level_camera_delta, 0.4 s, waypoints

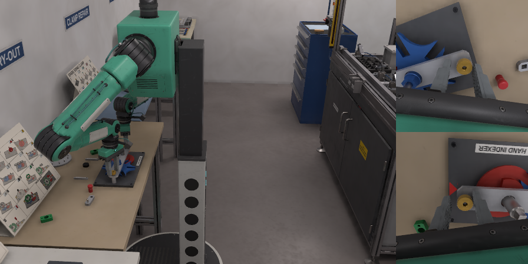R -344 942 1837, 1 100 0, 18 0 -98, 35. L -363 938 1579, 0 100 0, -52 0 -85, 35. Base. Camera 1009, 0 43 90, 100 -1 0

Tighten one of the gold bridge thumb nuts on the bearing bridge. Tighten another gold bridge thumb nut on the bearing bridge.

R499500499500478500500 L500500500500479500500 B500500500
